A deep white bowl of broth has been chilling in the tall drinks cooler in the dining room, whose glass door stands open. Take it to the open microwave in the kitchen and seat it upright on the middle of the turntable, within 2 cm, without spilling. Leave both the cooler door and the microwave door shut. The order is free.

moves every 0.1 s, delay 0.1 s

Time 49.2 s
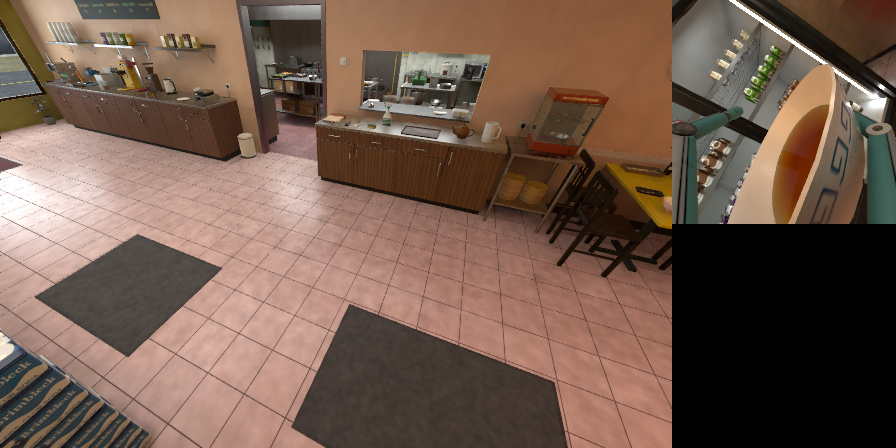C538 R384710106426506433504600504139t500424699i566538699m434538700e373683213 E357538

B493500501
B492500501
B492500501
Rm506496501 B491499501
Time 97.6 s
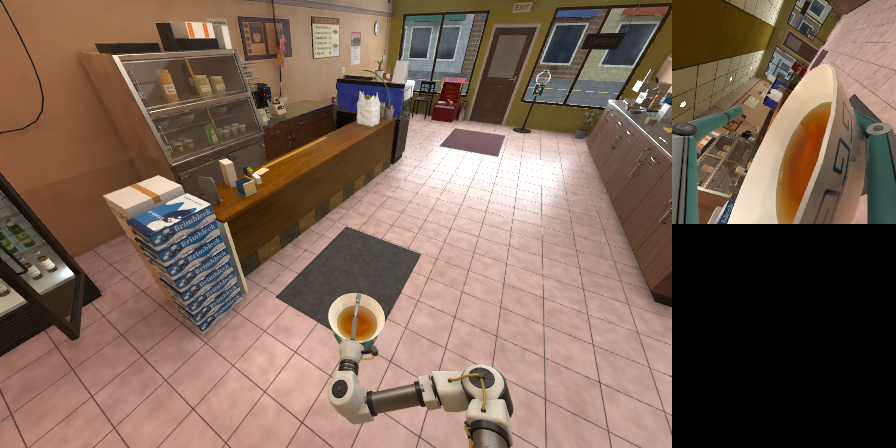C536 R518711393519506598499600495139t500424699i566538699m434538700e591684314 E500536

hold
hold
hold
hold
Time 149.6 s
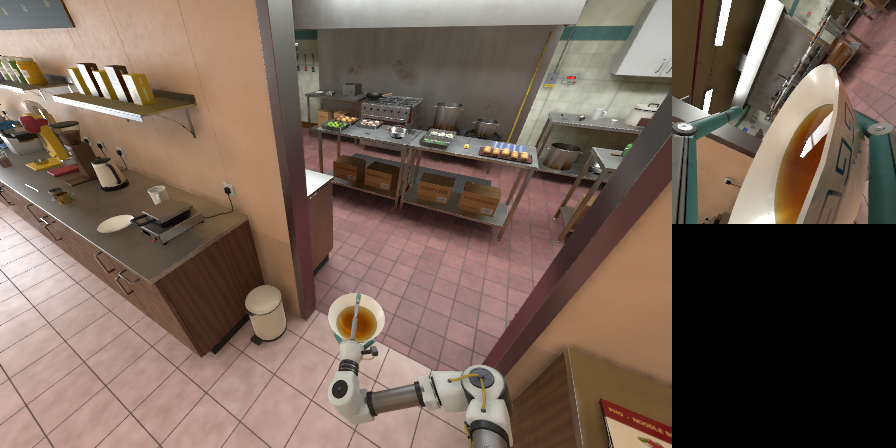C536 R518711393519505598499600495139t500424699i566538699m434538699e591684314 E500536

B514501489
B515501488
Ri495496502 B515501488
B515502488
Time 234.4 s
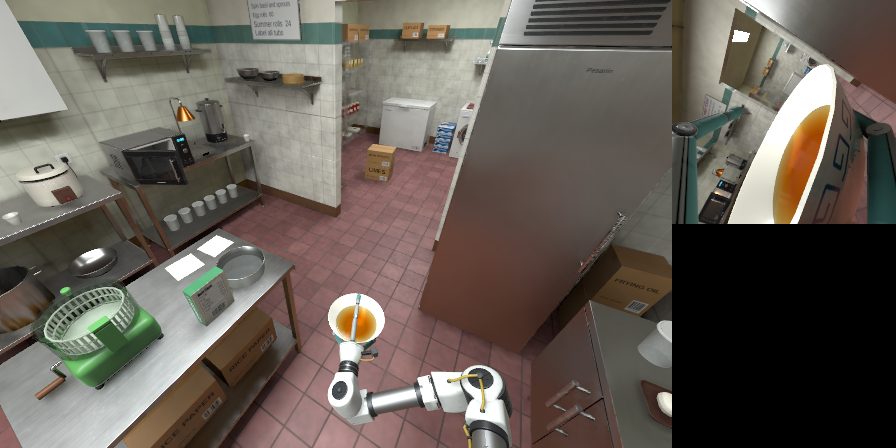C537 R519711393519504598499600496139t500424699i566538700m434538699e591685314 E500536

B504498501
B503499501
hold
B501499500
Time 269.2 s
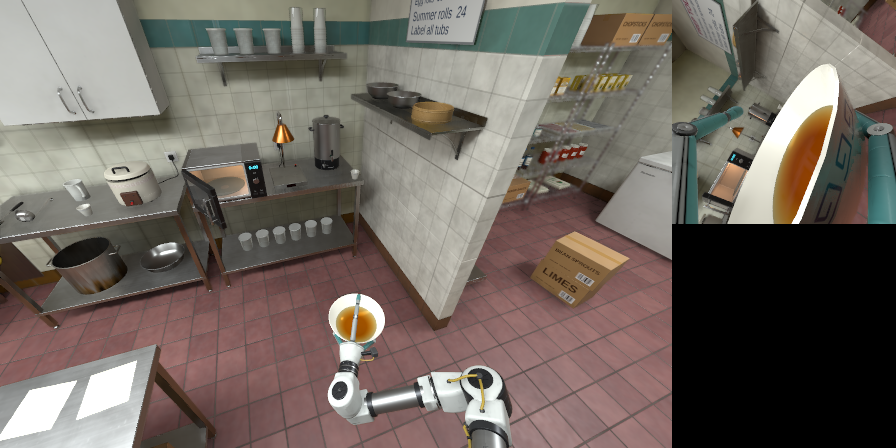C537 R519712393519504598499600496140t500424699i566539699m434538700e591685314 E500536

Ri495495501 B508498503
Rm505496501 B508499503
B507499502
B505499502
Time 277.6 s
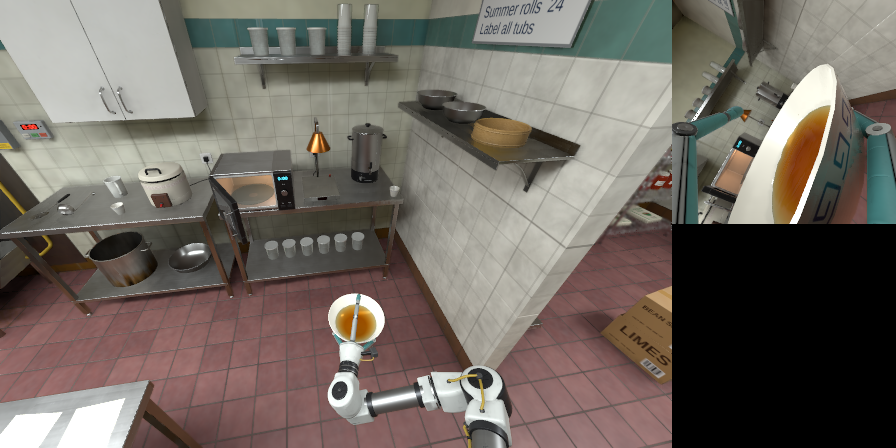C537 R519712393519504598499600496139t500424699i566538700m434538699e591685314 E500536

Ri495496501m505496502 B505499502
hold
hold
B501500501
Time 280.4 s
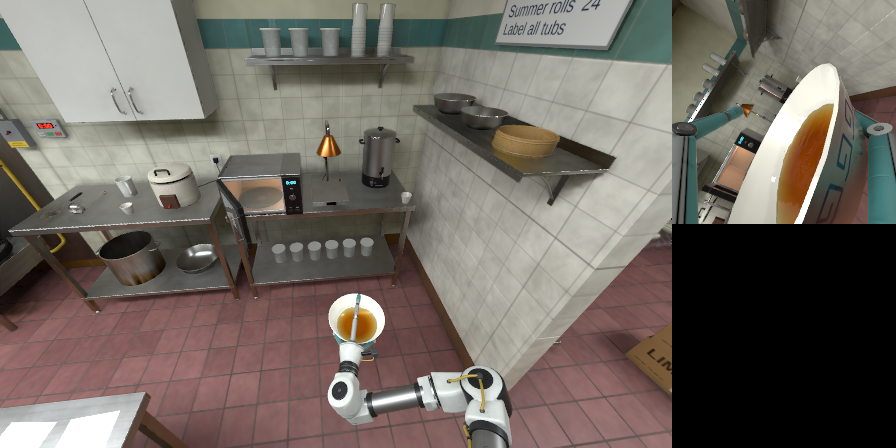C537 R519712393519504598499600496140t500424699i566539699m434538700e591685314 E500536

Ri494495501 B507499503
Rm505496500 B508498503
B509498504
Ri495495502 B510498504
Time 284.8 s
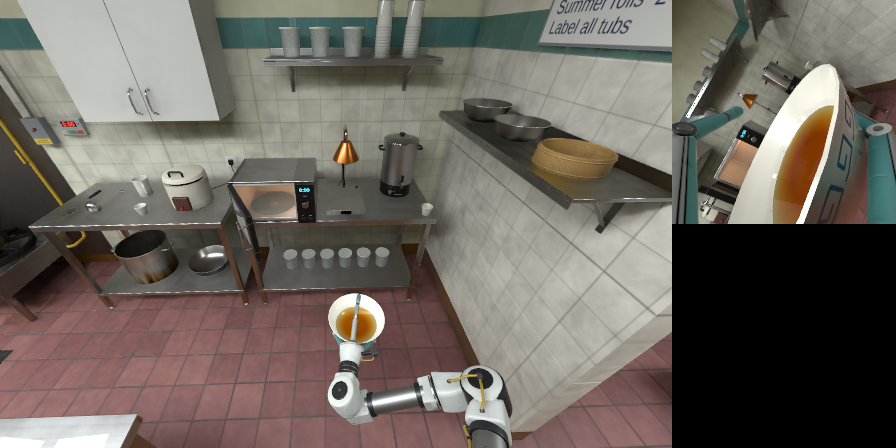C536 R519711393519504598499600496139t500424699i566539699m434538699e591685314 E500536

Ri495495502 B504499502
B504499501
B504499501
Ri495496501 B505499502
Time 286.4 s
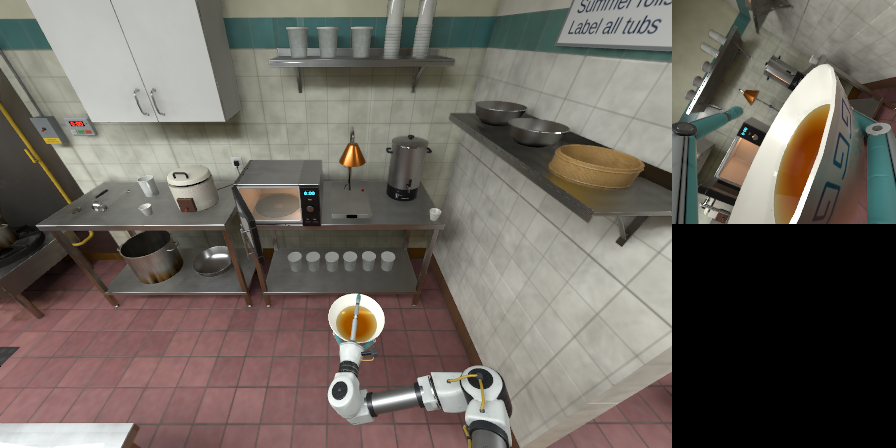C536 R519712393519504598499600496140t500424699i566538700m434538700e591685314 E500536

Ri495497500 B510498504
B510498504
B510498504
Rm505495501 B510498504
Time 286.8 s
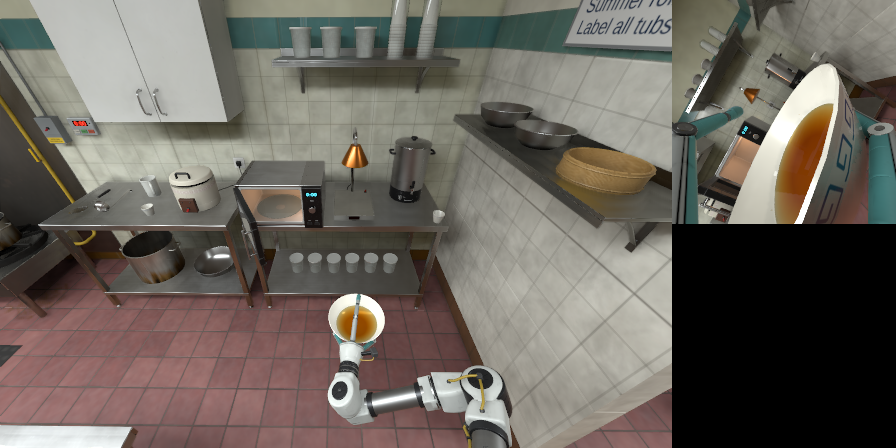C537 R519712393519504598499600496139t500424699i566539699m434538700e591685314 E500536

Ri495496502 B511498504
B511498504
B512498505
B512497505
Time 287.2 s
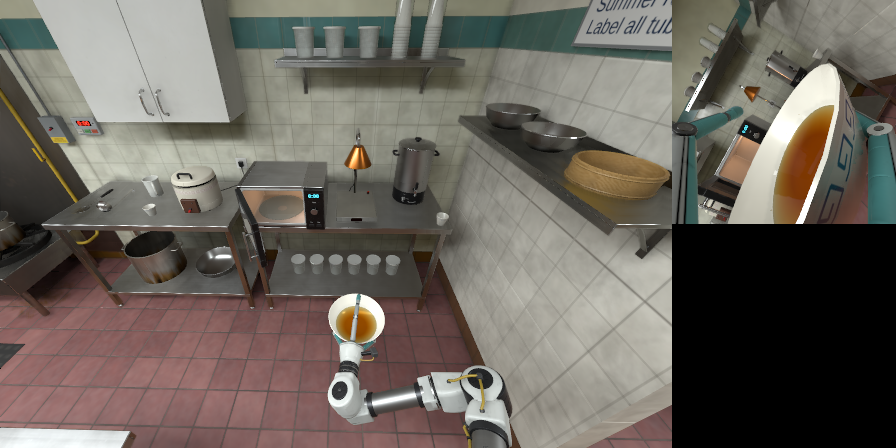C537 R519712393519504598499600496140t500424699i566539699m434538700e591685313 E500536

B512497505
B512497505
Ri495495501 B513498505
B513498505
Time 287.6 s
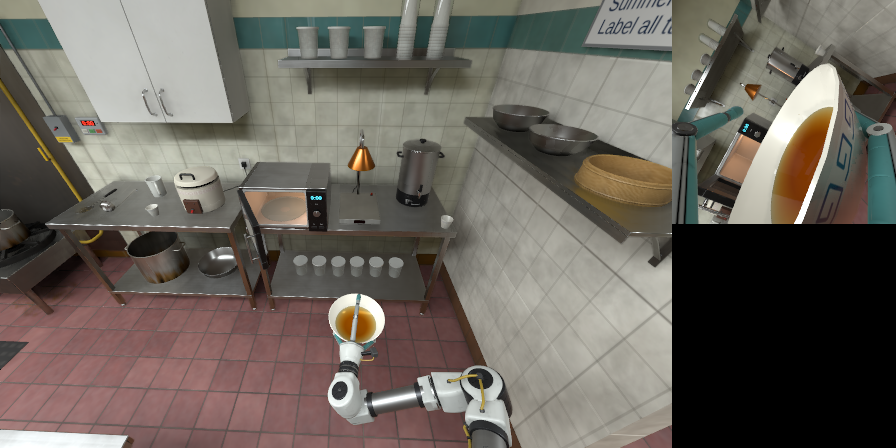C536 R519712393519504598499600496139t500424699i566539699m434538700e591685314 E500536

B513497505
Rm504496500 B513497505
B514497505
Ri495496502 B514497506
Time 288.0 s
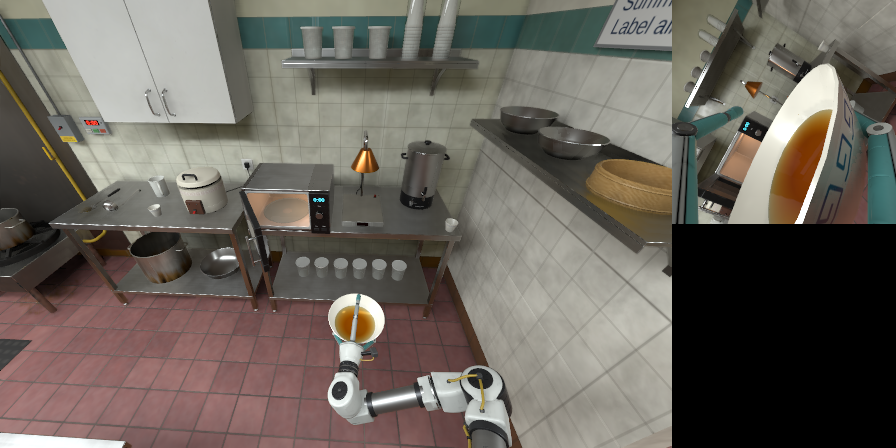C536 R519712393519504598499600496139t500424699i566538699m434538699e591685313 E500536

Rm504496501 B514497506
B514497506
B515497506
Rm505496502 B515497506
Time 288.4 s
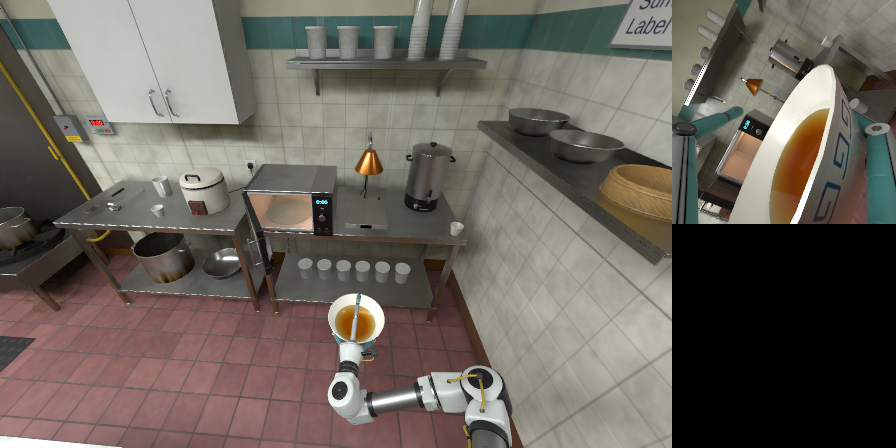C536 R519712393519504598499600496139t500424699i566538700m434538699e591685313 E500536

Ri495497501 B515497506
B515497506
B516497506
B516497506
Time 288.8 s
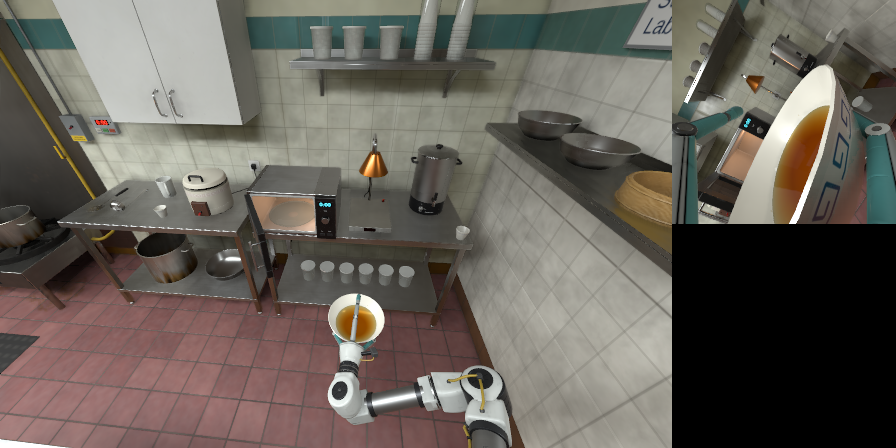C536 R519712393519504598499600496140t500424699i565538700m433538699e591685313 E500536

Ri496496500 B516497506
B516497506
Rm507496501 B516497507
Rm506496502 B516497507
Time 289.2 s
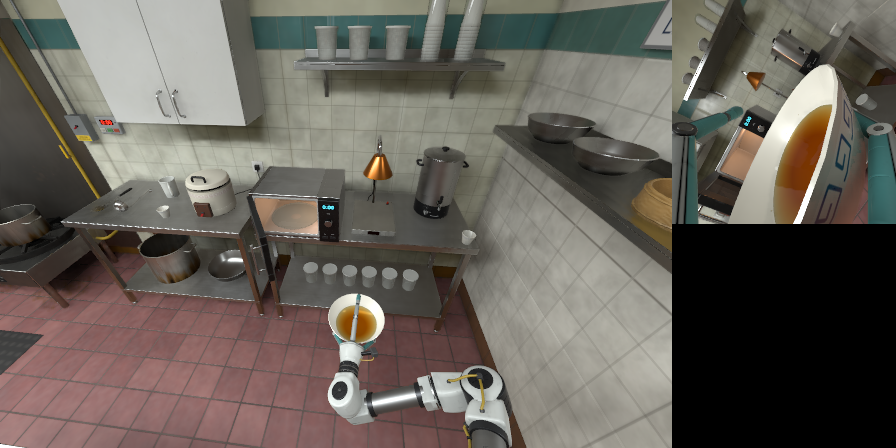C536 R519712393519504598499600496140t500424699i566538699m434538699e591685313 E500536

B517497506
B517496506
Rm506495501 B517496507
B517497507
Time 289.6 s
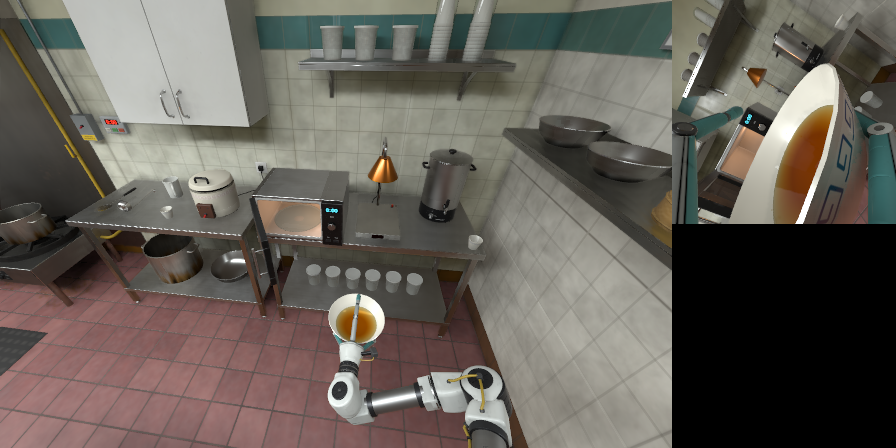C537 R519712393519504598499600496140t500424699i566538699m434539700e591685313 E500536

Ri495496502 B517497507
B517497507
B517496507
Rm505496501 B518496507
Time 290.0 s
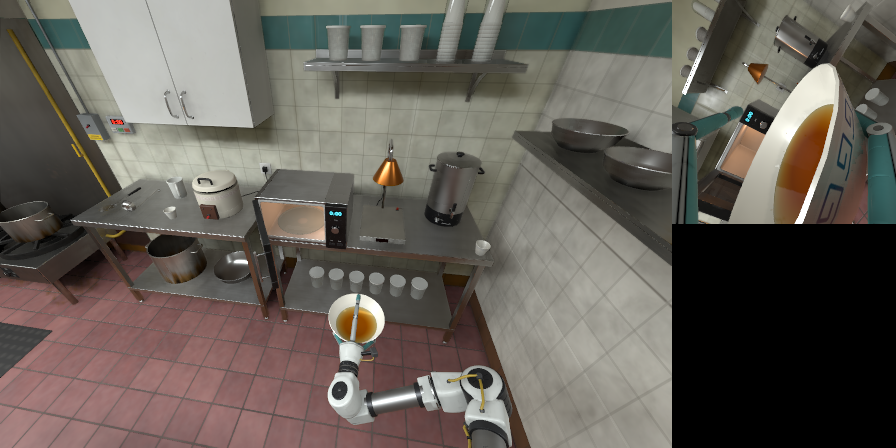C537 R519712393519504598499600496139t500424699i567538699m435538700e591685313 E500536

B518496507
B518497507
Ri494496501m504496500 B517497507
B517497507
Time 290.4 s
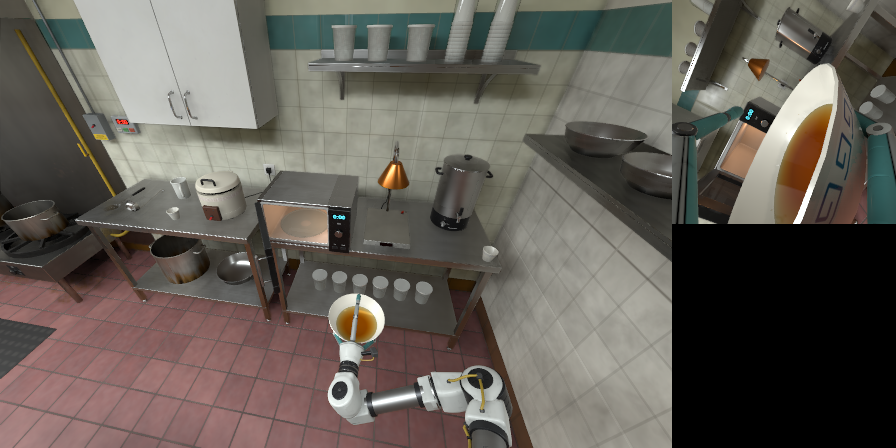C537 R518712393519504598499600496139t500424699i567538699m435538700e591685313 E500536

B518496507
B518496507
B518496507
B518497507
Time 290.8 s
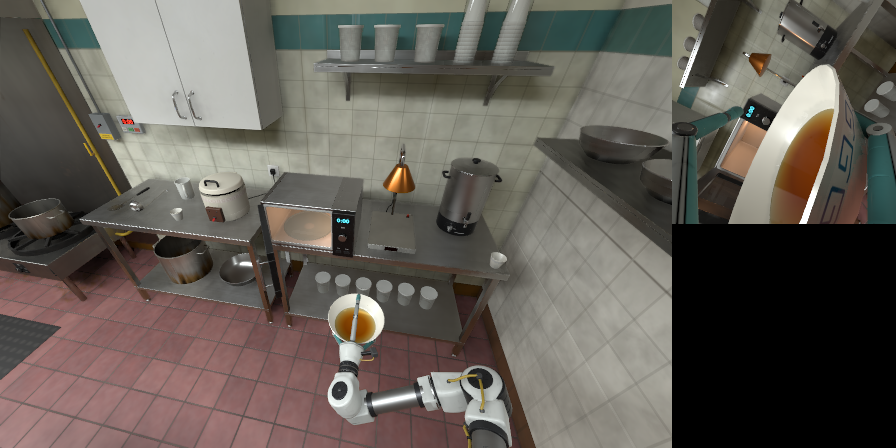C537 R519712393519504598499600496139t500424699i565538699m434538699e591685313 E500536

Rm505495502 B518497507
B517497507
B517496507
B518496507
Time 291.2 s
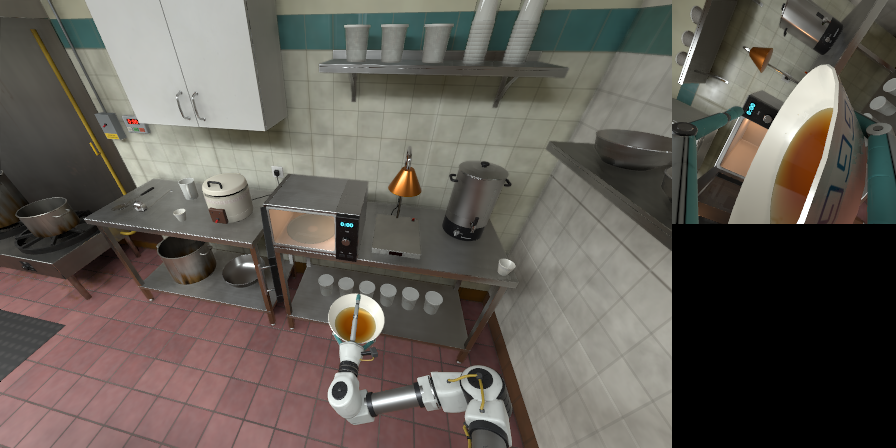C537 R519712393519504598499600496139t500424699i565538699m434538699e591685313 E500536

B518496507
B518497507
B518497507
B518496507
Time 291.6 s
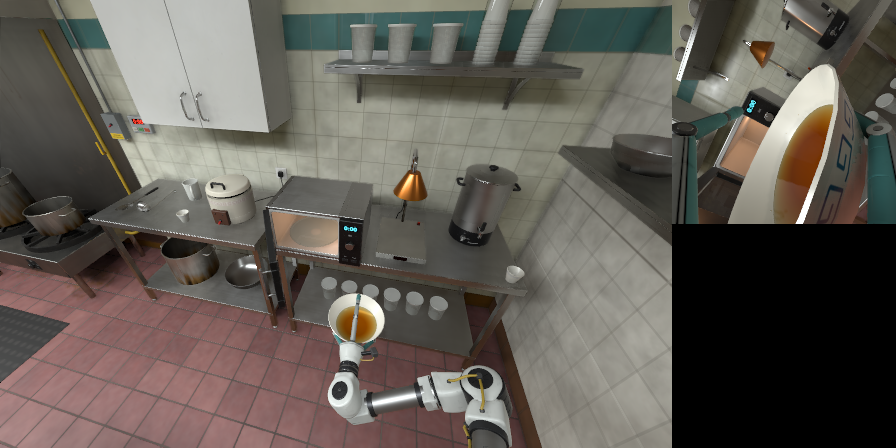C537 R519712393519504598499600496139t500424699i565538699m434538699e591685313 E500536

B517496507
Ri496497501 B517496507
Rm506496501 B517497507
Ri496497501 B518497507
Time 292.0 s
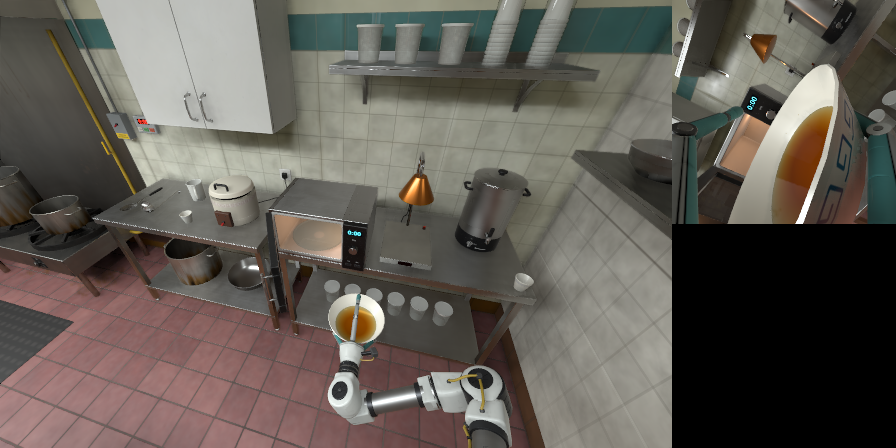C536 R519711393519504598499600496139t500424699i566538699m434538699e591685313 E500536

Ri496497502 B517497507
B517496507
B517496507
B517497506
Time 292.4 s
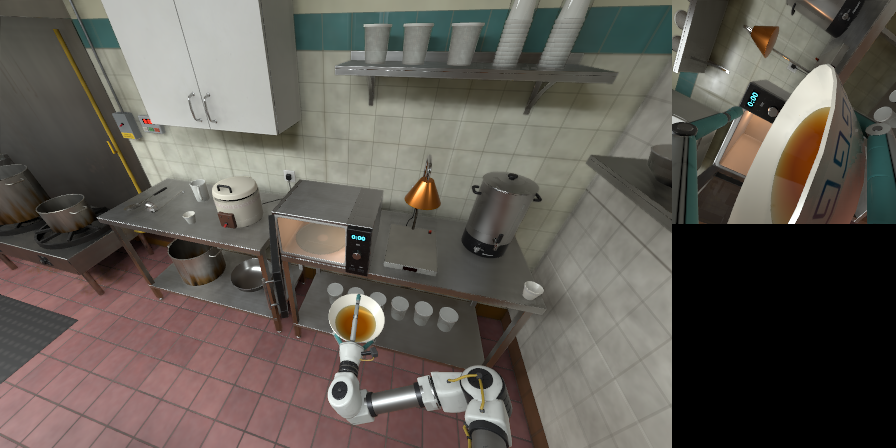C536 R519711393519504598499600496140t500424699i567539700m434538699e591685313 E500536

Ri495495501 B517497506
B517497507
Ri494495501 B516497507
B516497506
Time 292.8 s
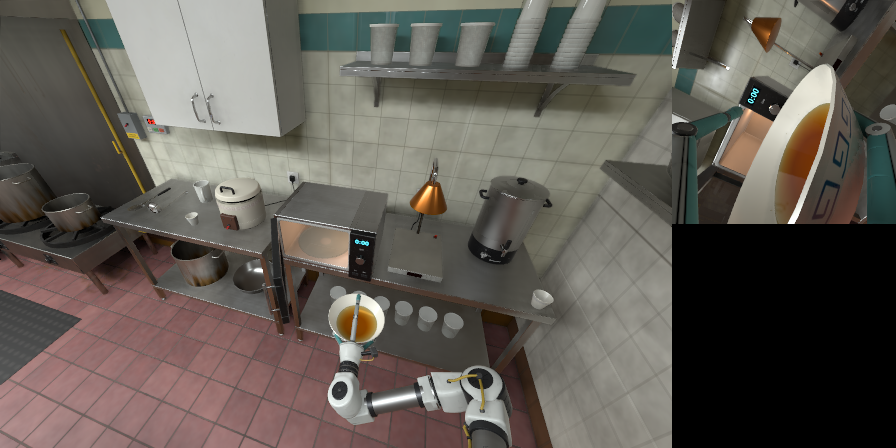C537 R519712393519504598499600496139t500424699i566538700m434538699e591685313 E500536

B516496506
B516496506
B516497507
B516497506
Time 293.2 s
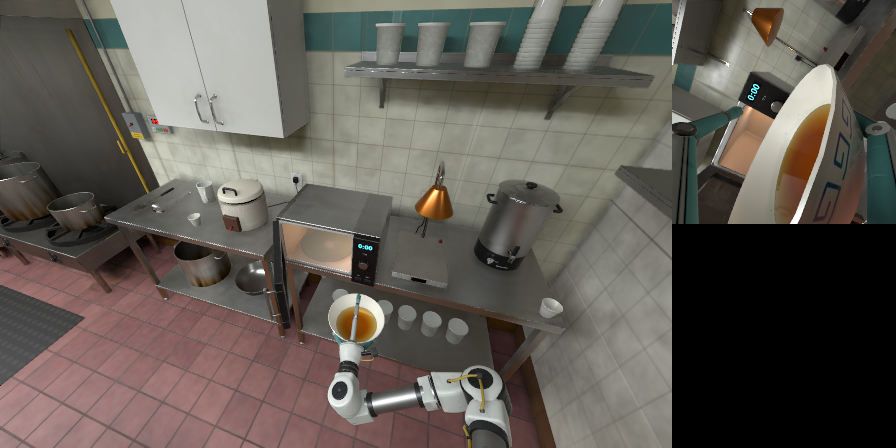C537 R519712393519504598499600496139t500424699i566538700m434538699e591685313 E500536

Ri495497501m505496502 B515497506
B515497506
B515497506
B515497506
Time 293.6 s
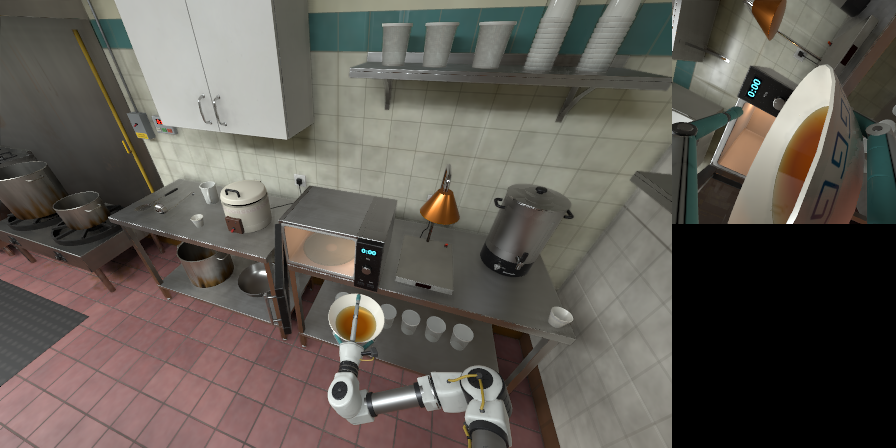C536 R519711393519504598499600496140t500424699i566538700m433539700e591685313 E500536

B514497506
Rm506495501 B514497506
B514497505
Rm507495501 B514498505
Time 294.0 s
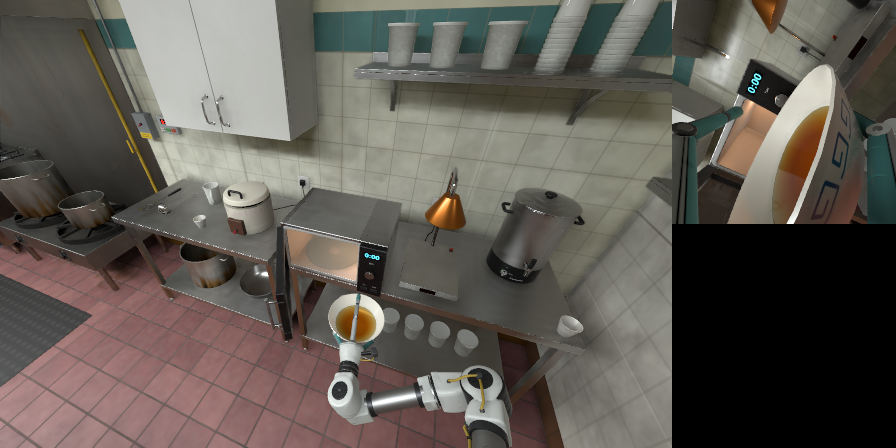C536 R519711393519504598499600496140t500424699i566538700m434538700e591685313 E500536

Ri495496500 B514498506
B513497506
B513497505
Ri495496501 B513497505
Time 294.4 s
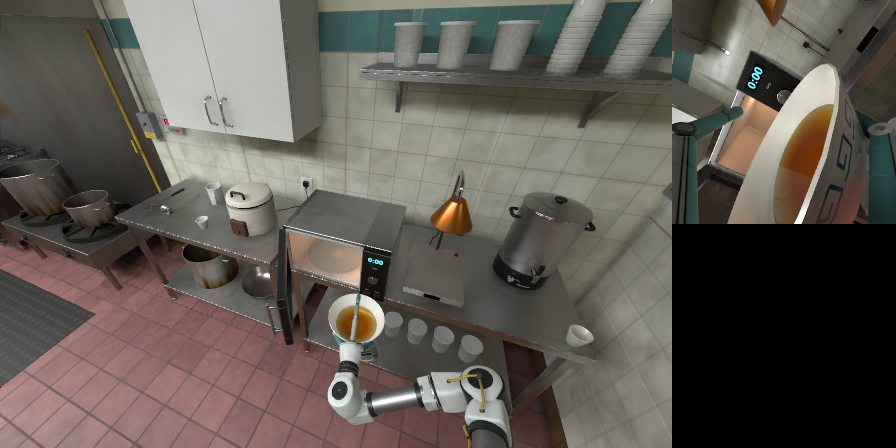C537 R519712393519504598499600496139t500424699i566538699m435538700e591685313 E500536

B513498505
Ri495496502m505496501 B512498505
B512498504
Rm505496500 B511497504
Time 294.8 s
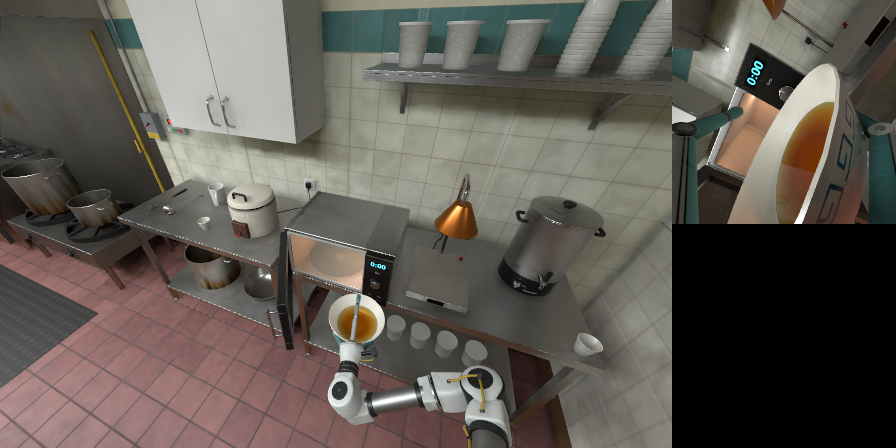C537 R519712393519504598499600496139t500424699i567539699m435538700e591685313 E500536

B511497504
B511498505
Rm504497501 B511498505
B510498504
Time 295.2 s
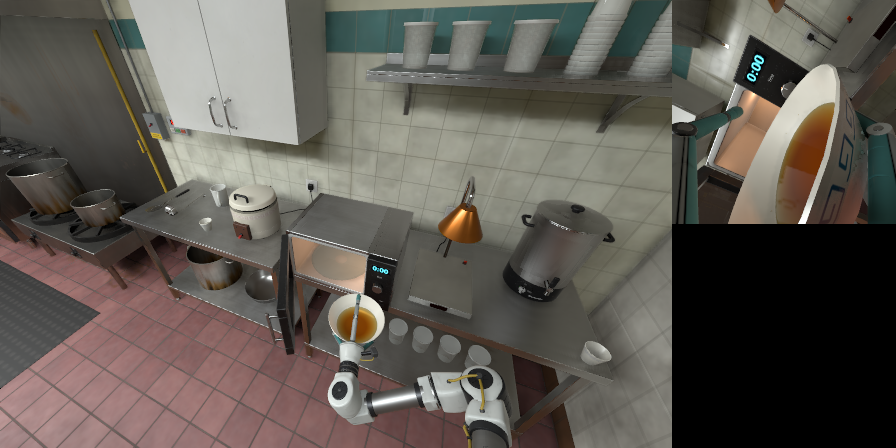C537 R518712393519504598499600496139t500424699i566538699m435538699e591685313 E500536

B510498504
Ri495495501 B509498504
Ri495495502m504496502 B509498504
B509498503
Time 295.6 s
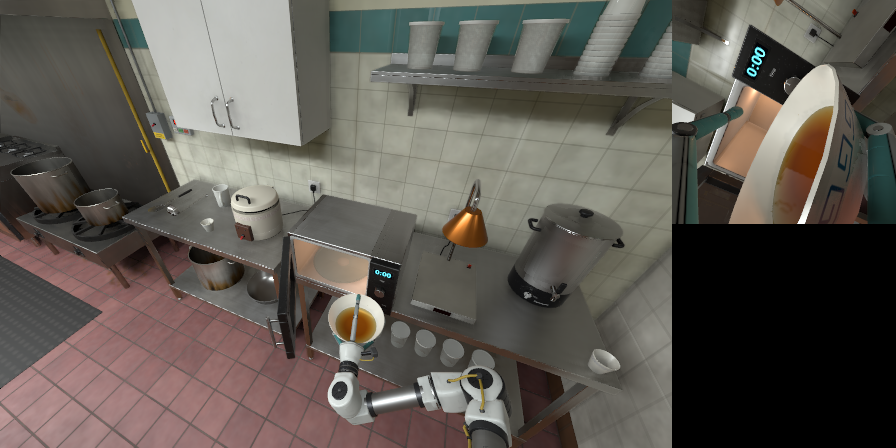C537 R519712393519504598499600496139t500424699i566538699m434539699e591685314 E500536

Rm505495502 B509498503
Ri495496501 B508498503
B508499503
B508499503
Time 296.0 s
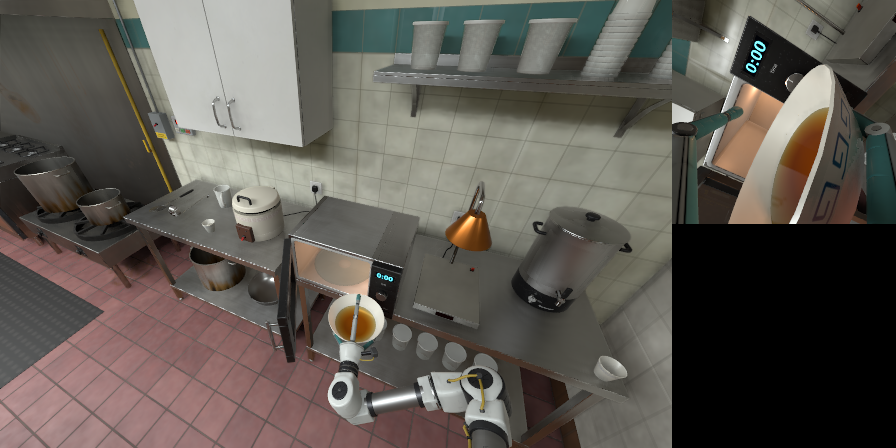C537 R519712393519504598499600496140t500424699i566537700m433539700e591685314 E500536

Ri495497501m506495501 B507499503
B506498503
B506499503
Rm506495501 B506499502
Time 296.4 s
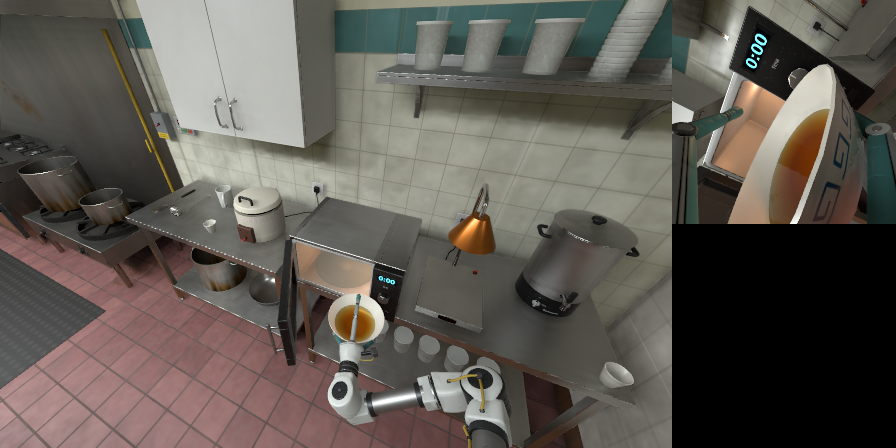C537 R519712393519504598499600496139t500424699i566538700m434538699e591685314 E500536

B506499502
Ri495497500 B505499502
B505499502
Rm506496501 B505499502
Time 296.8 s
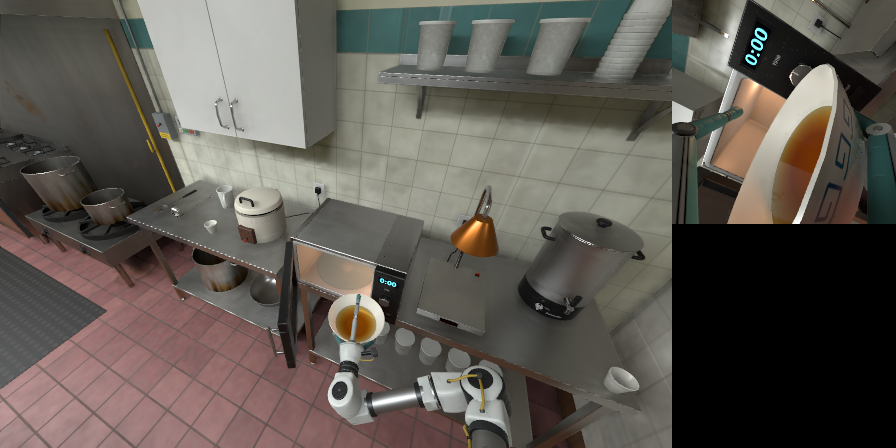C537 R519712393519504598499600496139t500424699i566538699m434537699e591685314 E500536

Ri496496501 B504499502
B503499501
B503499501
B503499501
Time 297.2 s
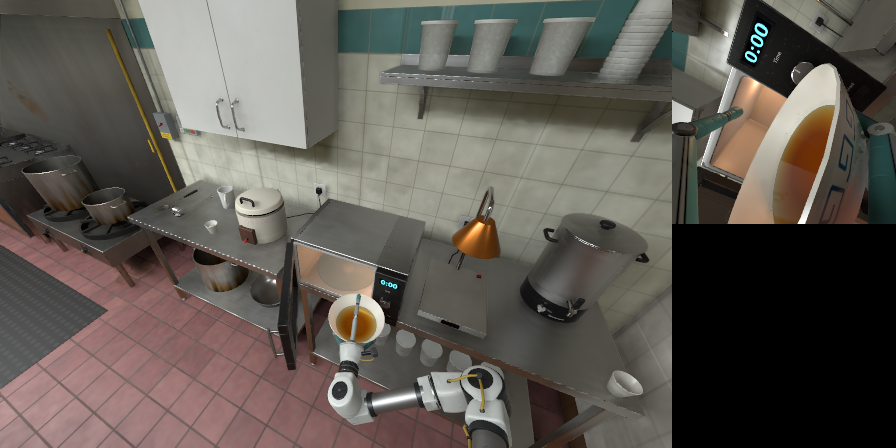C537 R519712393519504598499600496139t500424699i566538699m435538699e591685314 E500536

Ri495496502m505496501 B503500501
hold
Rm504497501 B502500501
hold
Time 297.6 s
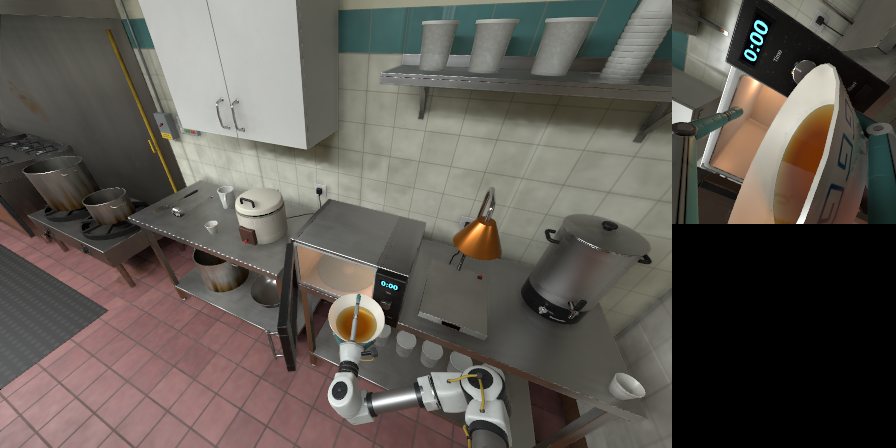C537 R519712393519504598499600496139t500424699i566538699m435538699e591685314 E500536

hold
hold
hold
hold
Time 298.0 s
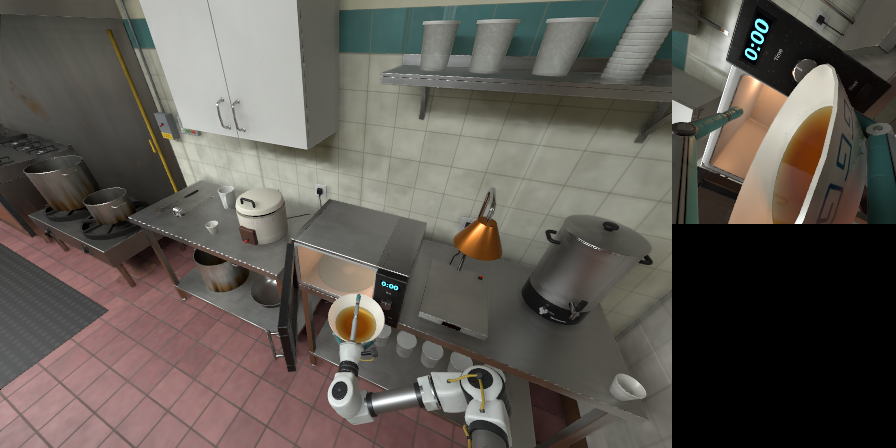C536 R519712393519504598499600496139t500424699i566538700m434538699e591685314 E500536

R499499499500500500500
hold
B500501500
B501502500
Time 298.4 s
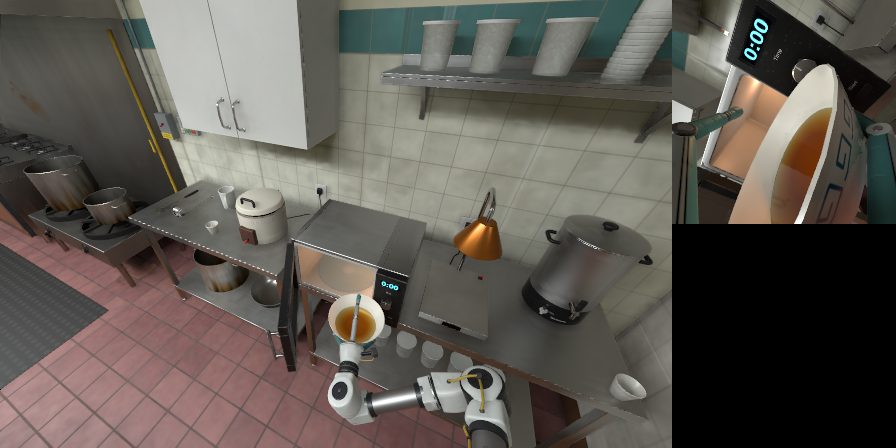C537 R519712393519503598499600497139t500424699i566538700m434538699e591685314 E500536

Rm505496501 B503503500
B504504500
B504505500
B505506500
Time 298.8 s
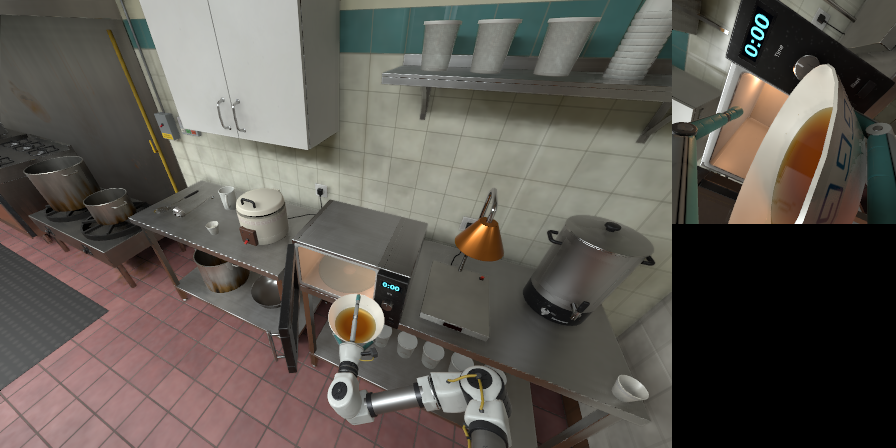C537 R518712393519503598499600497139t500424699i566538700m434538699e590685314 E500536

B505507500
B506508500
B506508500
Rm505495502 B506508499
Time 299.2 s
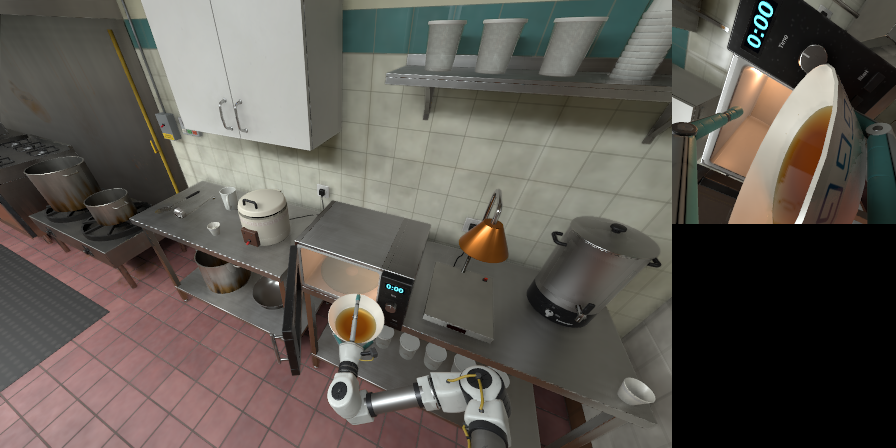C536 R518712393519503598499600497140t500424699i566538700m434538699e591686314 E500536

B506508499
B506508500
Rm505495501 B506507500
B505507500
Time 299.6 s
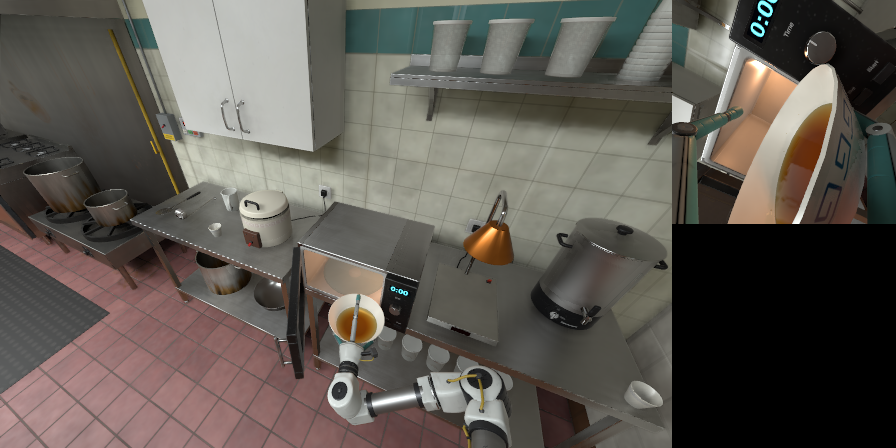C537 R518712393519503598499600497140t500424699i566538700m434538700e591685314 E500536

B505506500
R499497498i494496501 B504505500
B503504500
hold
